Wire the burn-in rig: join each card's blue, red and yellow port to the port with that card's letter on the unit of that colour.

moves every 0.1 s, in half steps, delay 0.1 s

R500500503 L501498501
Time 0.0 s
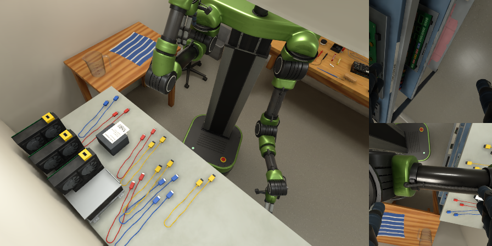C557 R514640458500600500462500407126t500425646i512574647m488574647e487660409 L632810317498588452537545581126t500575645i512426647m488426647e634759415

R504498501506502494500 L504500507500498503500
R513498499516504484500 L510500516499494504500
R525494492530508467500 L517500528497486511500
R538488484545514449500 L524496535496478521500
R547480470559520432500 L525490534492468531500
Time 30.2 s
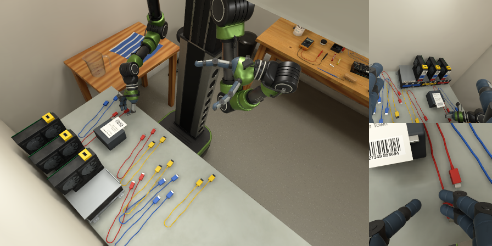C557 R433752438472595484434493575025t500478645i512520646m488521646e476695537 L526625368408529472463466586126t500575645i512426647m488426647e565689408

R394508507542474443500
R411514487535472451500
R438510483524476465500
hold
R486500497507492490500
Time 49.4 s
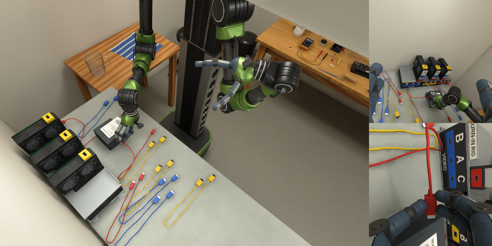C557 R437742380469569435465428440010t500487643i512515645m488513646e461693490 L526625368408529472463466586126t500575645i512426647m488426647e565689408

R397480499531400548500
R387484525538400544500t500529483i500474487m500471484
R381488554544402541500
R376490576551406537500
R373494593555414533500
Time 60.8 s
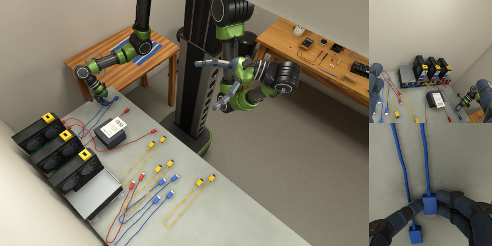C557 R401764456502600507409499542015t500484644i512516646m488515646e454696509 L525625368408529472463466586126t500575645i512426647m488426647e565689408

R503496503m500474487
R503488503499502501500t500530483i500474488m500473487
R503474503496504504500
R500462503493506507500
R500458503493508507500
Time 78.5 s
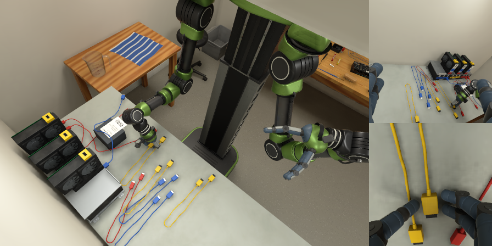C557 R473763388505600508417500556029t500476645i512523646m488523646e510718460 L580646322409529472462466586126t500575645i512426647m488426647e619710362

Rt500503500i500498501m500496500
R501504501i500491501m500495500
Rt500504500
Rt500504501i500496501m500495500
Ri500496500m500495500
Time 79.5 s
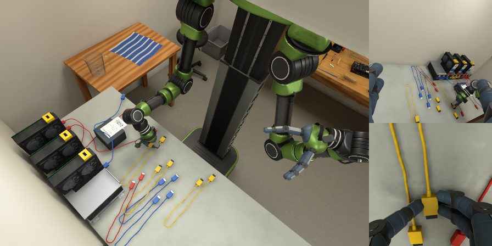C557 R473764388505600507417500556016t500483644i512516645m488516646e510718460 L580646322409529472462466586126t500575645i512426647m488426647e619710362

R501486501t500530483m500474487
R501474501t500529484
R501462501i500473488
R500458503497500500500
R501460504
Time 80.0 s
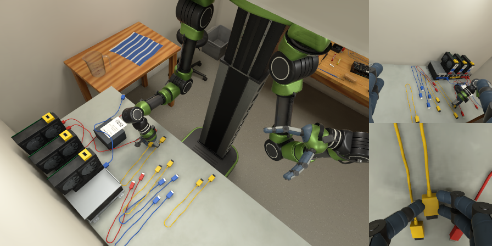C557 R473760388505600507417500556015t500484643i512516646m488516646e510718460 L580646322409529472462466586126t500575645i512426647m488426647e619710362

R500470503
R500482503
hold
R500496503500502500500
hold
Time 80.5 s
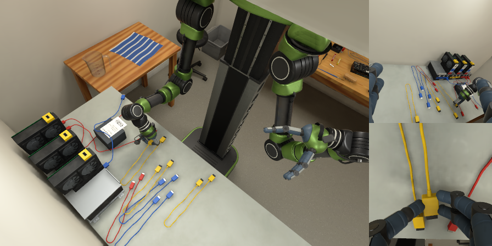C557 R473756388505600506417501556015t500484643i512516646m488516646e510718459 L580646322409529472462466586126t500575645i512426647m488426647e619710362

hold
hold
R496494504494492508500
R490488504486482520500
R482476507475466540500
R472466508465452555500
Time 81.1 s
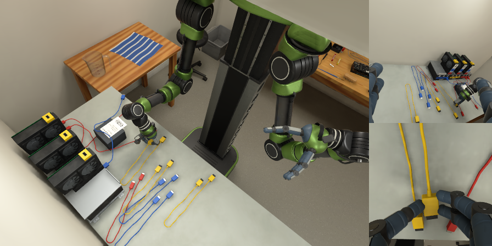C557 R472755388502600504416499554015t500484643i512516646m488516646e511718460 L580646322409529472462466586126t500575645i512426647m488426647e619710362

R466458508460438568500
R459454504462428575500t500528485i500473486m500473486
R455454497469422576500
R451456490476416578500
R449460483483412576500
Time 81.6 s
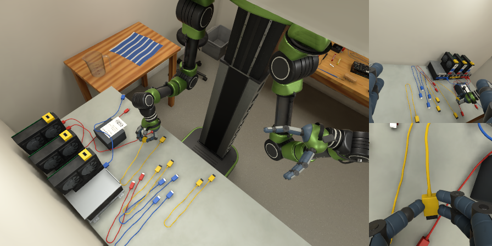C557 R465748388466591475407471523015t500484643i512516646m488516646e519719470 L580646322409529472462466586126t500575645i512426647m488426647e619710362

R446462477491410576500
R443464475499408575500
R441466472507408575500
R435468472514406574500
R426472472521406572500
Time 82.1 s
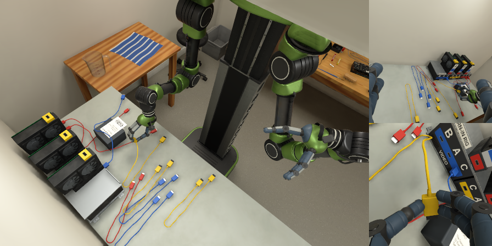C557 R454740383451566444432430477015t500484643i512516646m488516646e522719473 L580646322409529472462466586126t500575645i512426647m488426647e619710362

R417476479530408569500
R407478489538410566500
R398484503548412562500
R393490517557414559500
R387500534566416552500
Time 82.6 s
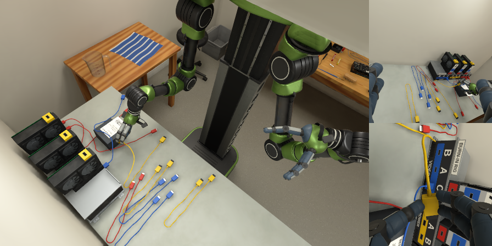C557 R438735378462558428494421439015t500484643i512516646m488516646e515719466 L580646322409529472462466586126t500575645i512426647m488426647e619710362

R384508545574418545500
R378514554581422533500
R373520554586424521500
R363524547589430507500
R359530534589436496500
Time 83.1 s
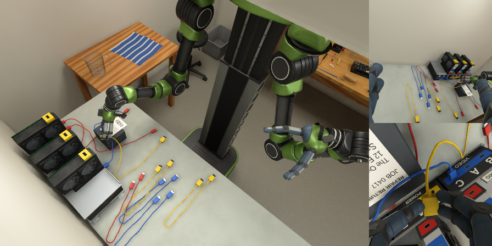C557 R414738387481584449555466424015t500484643i512516646m488516646e495714451 L580646322409529472462466586126t500575645i512426647m488426647e619710362

R370540520578448487500t500527486i500472486
R394548507561462484500
R429560500538476487500
R462564499520488492500
R484558499
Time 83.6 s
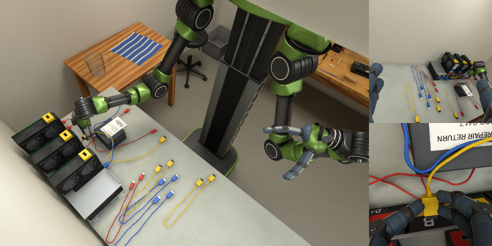C557 R394746390497599484574491433015t500484643i512516645m488516646e477703439 L580646322409530472462466586126t500575645i512426647m488426647e619710362

R496546499
R499528499
R500516500
hold
hold
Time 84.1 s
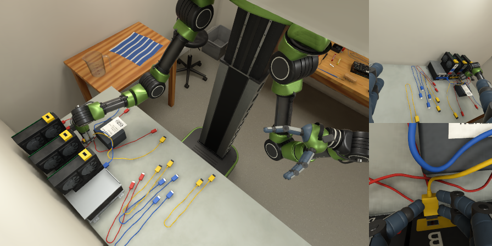C557 R392754390499599487575492435015t500484643i512516645m488516646e475701437 L580646322409529472462466586126t500575645i512426647m488426647e619710362

hold
hold
R496496496499498501500
R492496492
R489496486
R487498484
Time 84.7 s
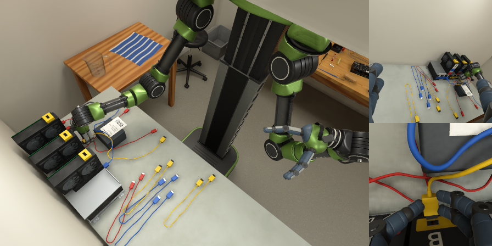C557 R391755389499599487576492435015t500484643i512516645m488516646e474701437 L580646322409529472462466586126t500575645i512426647m488426647e619710362

R489502489
R492506492
R493506493
R489502489499500501500
R482500482497500503500
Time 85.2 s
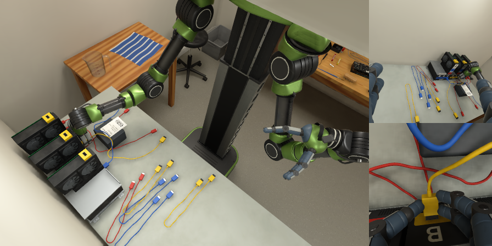C557 R389755387499599487576492435015t500483643i512516645m488516646e472699435 L580646322409529472462466586126t500575645i512426647m488426647e619710362

R475498475
R476498476
R483498483
R493498496t500530483i500474488m500475488
R503498506497500500500
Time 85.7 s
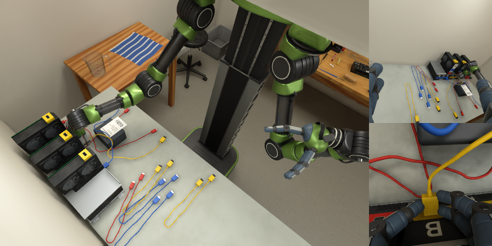C557 R388755385499599487576493435015t500484643i512516645m488516646e470696433 L581646323409529472463466586126t500575645i512426647m488426647e619710362

R504498507
hold
hold
hold
R503498503500500500500
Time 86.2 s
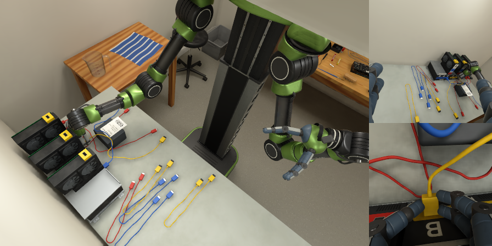C557 R388755385499599486576492436015t500484643i512516646m488516646e471698434 L579646322409530472462466586126t500575645i512426647m488426647e619710362

Rt500528485i500476489m500476489
Rt500519491i500483493m500483493
Rt500507497i500494498m500494498
Rt500499500i500501500m500501500
Rt500498500i500502500m500502500
Rt500498500i500503500m500503500
hold
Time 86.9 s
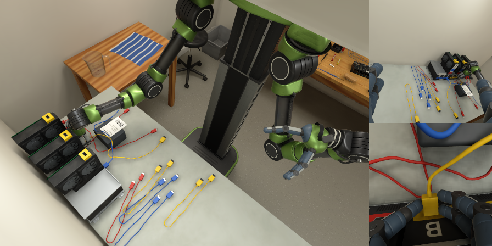C557 R388755385499599486576492436021t500480643i512519646m488518646e471698434 L580646322409529472462466586126t500575645i512426647m488426647e620710362

hold
R503490506
R507478510t500498502m500501500
R525460523497502503500t500500501i500498500m500497500
R547442533490502507500t500499502i500501501m500501501
R583436538475510514500t500504499i500497499m500496499
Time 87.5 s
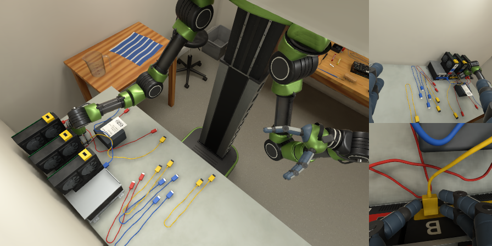C557 R389753386499599486576492436024t500479645i512520646m488519646e472699435 L580646322409529472462466586126t500575645i512426647m488426647e620710362

R613436537456520521500t500499500i500501500m500502500
R634444527436536521500t500499500i500501500
R640450516421550514500t500498501i500502501
R633458500412562503500
R622466486409570491500
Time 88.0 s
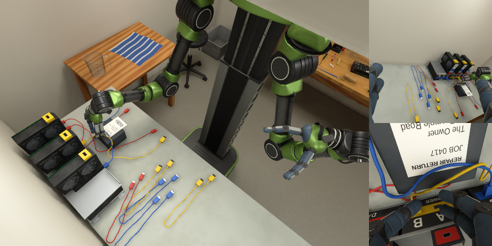C557 R410741391481588456565478427024t500479645i512520646m488520646e500716455 L580646322409529472462466586126t500575645i512426647m488426647e619710362

R606474470411574479500
R593480458414576467500
R579484446418578458500
R569488436422578450500
R558492431428578442500
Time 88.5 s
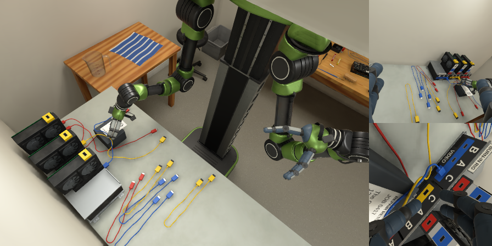C557 R428736385464561429526434430025t500479645i512521647m488520646e513719465 L580646322409529472462466586126t500575645i512426647m488426647e619710362

R552496425434578436500
R545496421441580429500
R542498418448580425500
R540500415456578419500
R538504414463578415500
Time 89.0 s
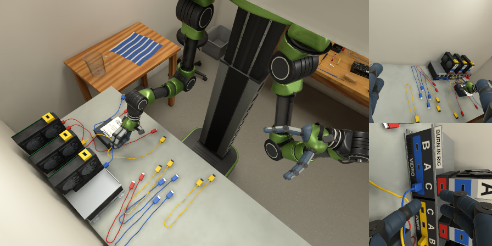C557 R437734370448547429465412467025t500479645i512521647m488520646e515719465 L580646322409529472462466586126t500575645i512426647m488426647e619710362

R535506411472576412500
R537510410480576409500
R538516408492574407500
R540526410504572405500
R542542412518568405500
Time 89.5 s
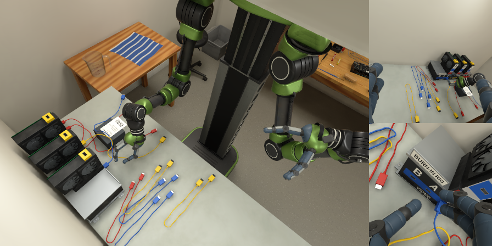C557 R444736353447566446418445513025t500479645i512521647m488520646e506717452 L580646322409529472462466586126t500575645i512426647m488426647e619710362

R542556418533562405500
R544572428545552412500
R541580439554542421500
R535574453554528438500
R528560469545518455500
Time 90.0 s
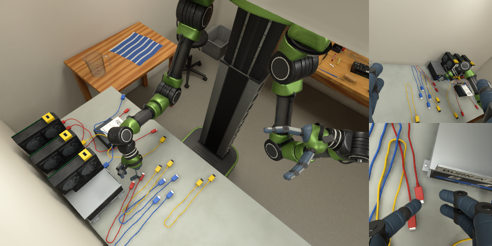C557 R453750337485597483410494544025t500479645i512521647m488520646e490702424 L580646322409529472462466586126t500575645i512426647m488426647e619710362

R520538483531508472500
hold
hold
hold
hold
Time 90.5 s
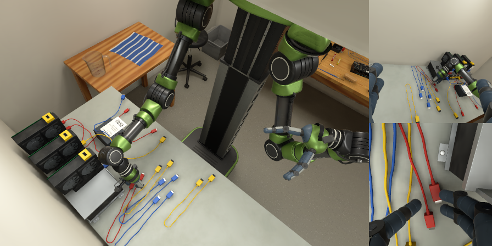C557 R457757334501600501412500548025t500479645i512521647m488520646e486694415 L580646322409529472462466586126t500575645i512426647m488426647e620710362

hold
R490512510500496500500
R484522516497494500500t500502500i500497500m500498500
R483530517497494500500t500506498i500495499m500496499
R487532513t500503500i500497500m500497500
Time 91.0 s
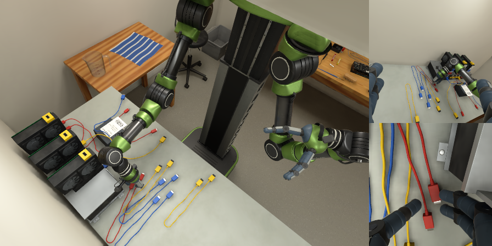C557 R456758334501600501412500547024t500479645i512520647m488520646e485694415 L580646322409529472462466586126t500575645i512426647m488426647e619710362

R494528508t500504500i500496500m500496500
R499520504500498500500t500500501i500499500m500500501
Rt500512495i500490496m500491497
Rt500523488i500481492m500482492
Rt500524487i500480491m500480491
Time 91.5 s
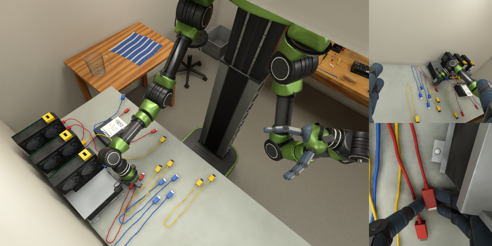C557 R454763335501600500411501545012t500486644i512514645m488515646e484693415 L580646322409529472462466586126t500575645i512426647m488426647e620710362

Rt500516493i500486495m500486495
R501500513t500514494m500488496
R503502523i500488496m500491497
R504504533i500488495m500491496
R504504538t500512495i500488495
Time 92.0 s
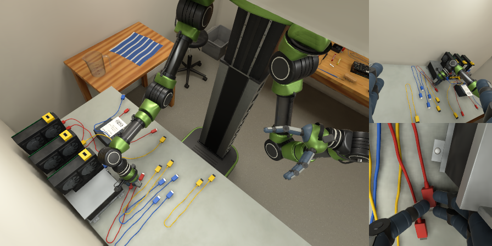C557 R454762336501600500411501545003t500490642i512512645m488510644e484694416 L580646322409529472462466586126t500575645i512426647m488426647e619710362

R504504535t500507497i500492497m500495498
R504506530t500498501i500499500m500503501
Rt500492503i500505501m500508502
Rt500491504i500506501m500509503
R500506508t500490504i500506501
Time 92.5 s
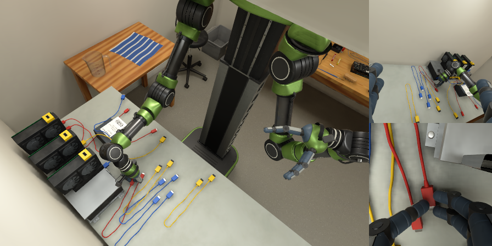C557 R455762341501600500411501545006t500489642i512513646m488511645e486698421 L580646322409529472462466586126t500575645i512426647m488426647e619710362

Rt500490504i500503501m500503501
R499508501504494499500t500491503
R497508497507486499500t500493503
R496508493508480497500i500499500
R496502490508478497500t500499501
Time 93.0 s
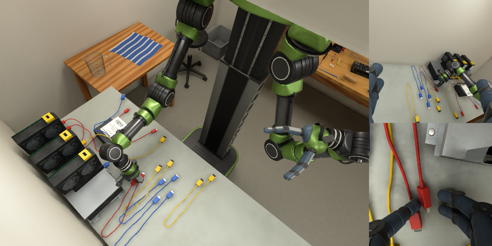C557 R455763341501600501410501543024t500477646i512518647m488518647e486697420 L580646322409529472462466586126t500575645i512426647m488426647e619710362

R499504493t500501500
R500506497
Rt500502500
Rt500502500
hold
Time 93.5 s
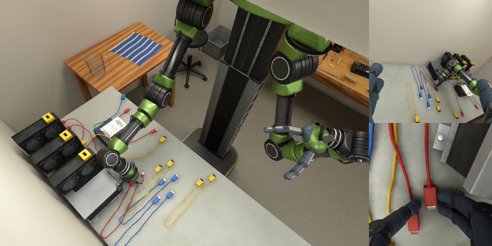C557 R455763339503600505406501534022t500479647i512517647m488518647e483691414 L580646322409529472462466586126t500575645i512426647m488426647e619710362

Rt500507499i500495500m500496500
Rt500508499m500495500
R499506504i500495500m500495500
Rt500507497i500495498m500496498
Rt500519491i500486494m500487494
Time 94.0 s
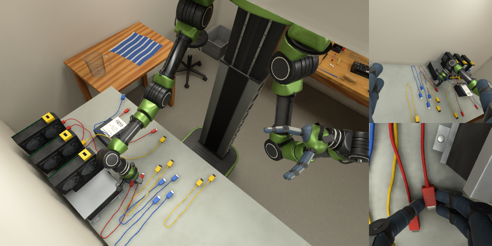C557 R455763339502600505406500534013t500484646i512515647m488514647e483691414 L580646322409529472462466586126t500575645i512426647m488426647e619710362

Rt500528484i500478490m500480490
Rt500526485m500481491
R501496504t500527484i500476488m500482491
R501490504t500528483i500472485m500481491
R501478504i500470484m500480490
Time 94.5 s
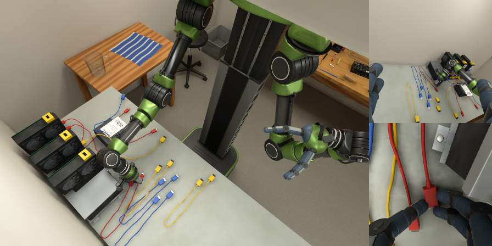C557 R454763339502600505406500534007t500489643i512516647m488510644e483691414 L580646322409529472462466586126t500575645i512426647m488426647e619710362

R500464503i500469483m500479489
R500456503t500526485i500468483
R501456504
R501468504
Rt500525485
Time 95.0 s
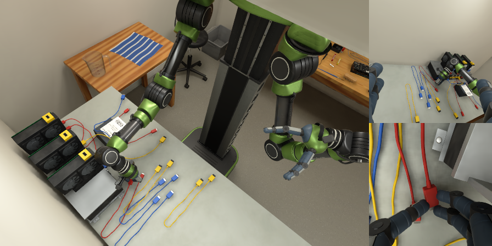C557 R455757339502600505406500534006t500490642i512516647m488511645e484693415 L580646322409529472462466586126t500575645i512426647m488426647e620710362

Ri500468482
hold
hold
hold
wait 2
R501500524500498500500t500525486i500467481
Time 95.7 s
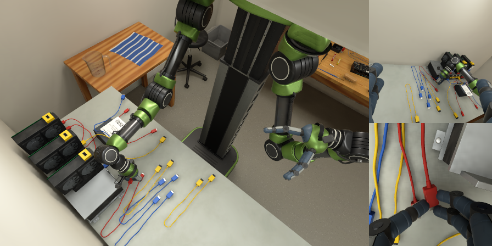C557 R455756339502600505406500534006t500490642i512516647m488511645e484693415 L580646322409529472462466586126t500575645i512426647m488426647e620710362

R504502547500496500500
R507504575500494500500
R508506591500494500500
R510512589500494500500
R508520576
